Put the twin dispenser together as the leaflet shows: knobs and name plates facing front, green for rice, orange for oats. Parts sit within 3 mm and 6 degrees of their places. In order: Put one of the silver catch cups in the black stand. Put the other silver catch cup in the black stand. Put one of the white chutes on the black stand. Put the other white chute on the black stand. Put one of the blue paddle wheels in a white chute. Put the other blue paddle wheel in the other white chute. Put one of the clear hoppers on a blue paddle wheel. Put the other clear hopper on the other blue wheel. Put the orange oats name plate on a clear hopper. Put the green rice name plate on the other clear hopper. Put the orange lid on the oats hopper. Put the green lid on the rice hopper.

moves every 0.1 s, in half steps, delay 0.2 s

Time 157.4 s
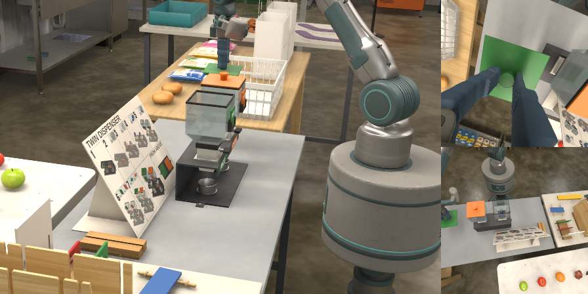C523 R507640778502600509484510402028e572551705

R485432373
R485444367498502501500
R484456363
R485470360497504499500
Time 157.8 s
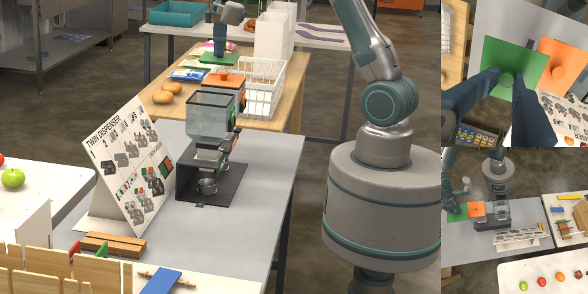C523 R503626755502600509482509402028e578541690

R486480358
R483492359497502499500
R482504359
R480520360498502501500
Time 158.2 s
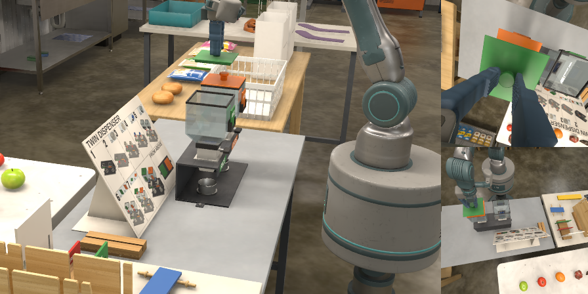C523 R500620727503600509480509402028e582535678

R478532365
R480540385
R481546407496500500500
R489546438
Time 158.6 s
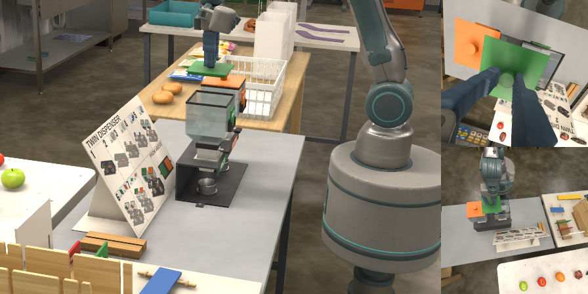C523 R496625700503600509479510403028e582534669

R497540464
R502522485
hold
hold
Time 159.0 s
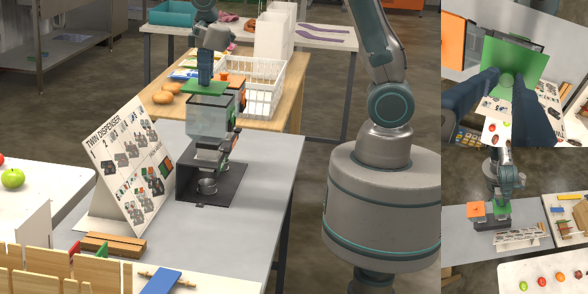C523 R494633689503600508479508403028e580535667

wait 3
R503498501
R504498503
hold
hold
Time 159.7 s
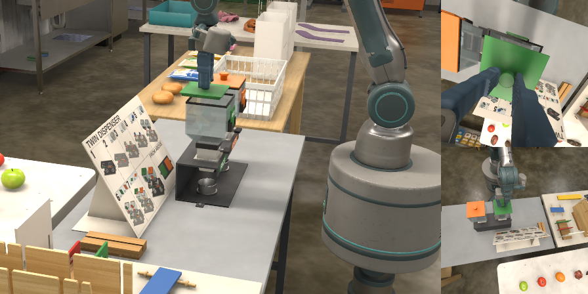C523 R494634689503600507479508403028e580535667

hold
R504498500
R510500501
R513502502502502499500
R514502504
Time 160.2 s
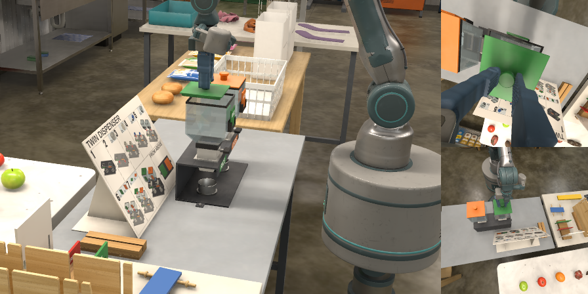C523 R494634689503600507479508403028e580535667

R514502504502500499500
R515500505
R514500503
R511504503
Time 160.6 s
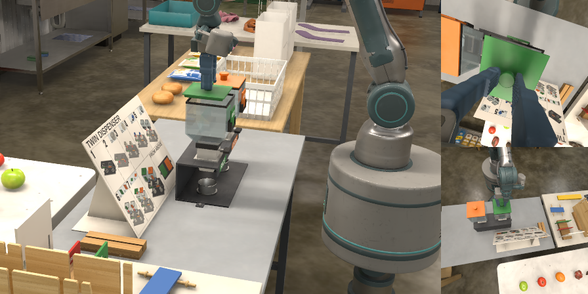C523 R496635690503600508479509403028e581534667

R508508502
R506510501
R503508501
R502508499
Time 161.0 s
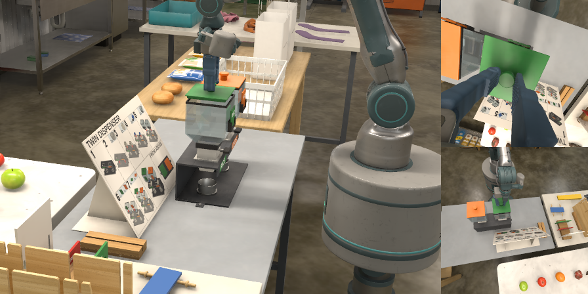C523 R498636690503600508479509403028e582534667

R502506499
R502508499
R503508501
R503508501
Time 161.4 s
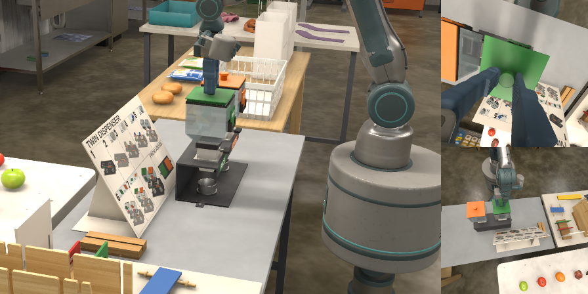C523 R498639690503600509479509403028e581535668

hold
hold
R503498501500500500514
hold
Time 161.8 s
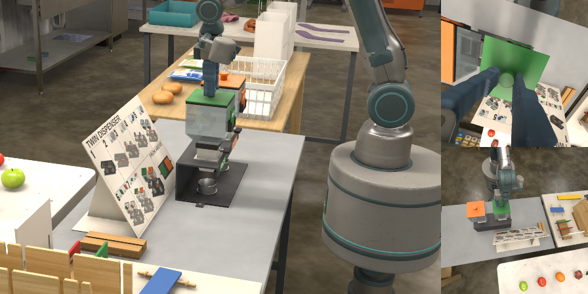C523 R498640690503600509479509403028e580535668

hold
hold
R502498499
R502498496
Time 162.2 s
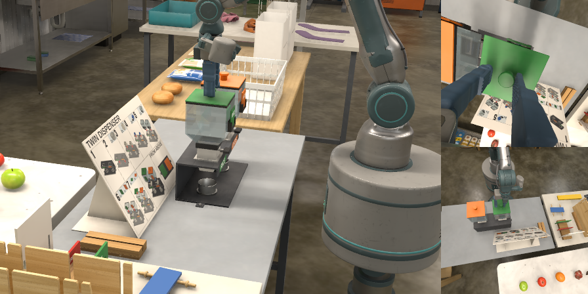C523 R498640690503600509479509403042e580535668

R501498494
hold
hold
hold
R502482499
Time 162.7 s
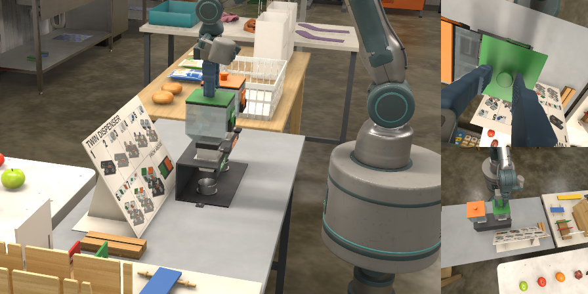C523 R498640690503600509479509403042e580535667

R503464498
R510444494
R524438492
R549434488
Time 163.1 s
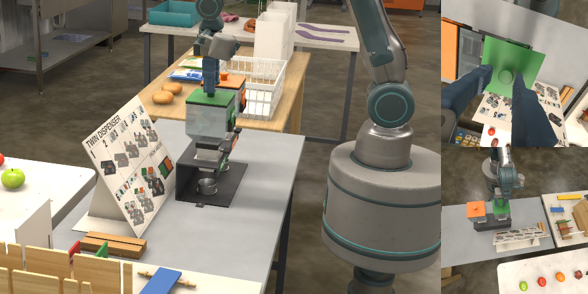C523 R498634689503600509479509403042e583534667

R576438486500500500528
R586442482
R578452482
R558462484
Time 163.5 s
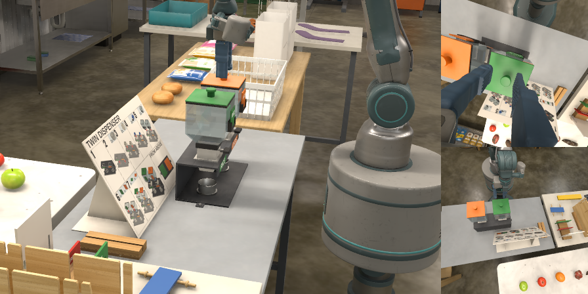C523 R511622686502600509479509403042e598529664

R540472490
R524484493
hold
hold
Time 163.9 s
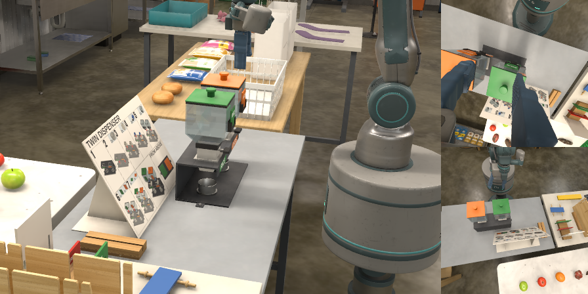C523 R519616684503600509479509403070e608527662

hold
hold
hold
hold
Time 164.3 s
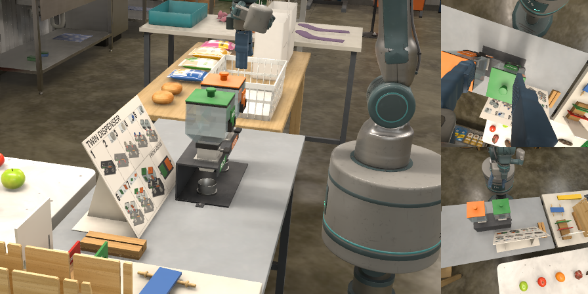C523 R519617684503600509479509403070e608527662

hold
hold
hold
hold
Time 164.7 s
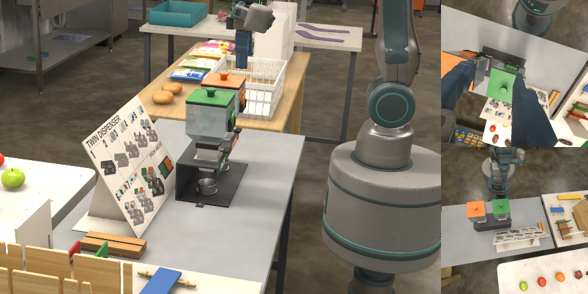C523 R519617684503600509479509403070e608527662

hold
hold
hold
hold
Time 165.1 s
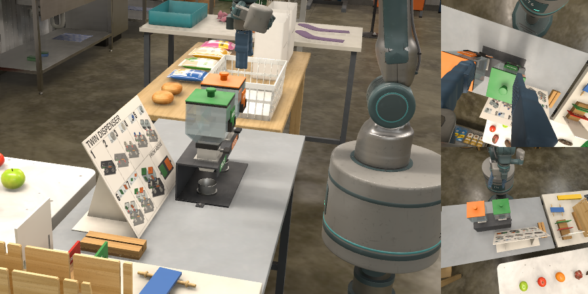C523 R519617684503600509479509403070e608527662

done
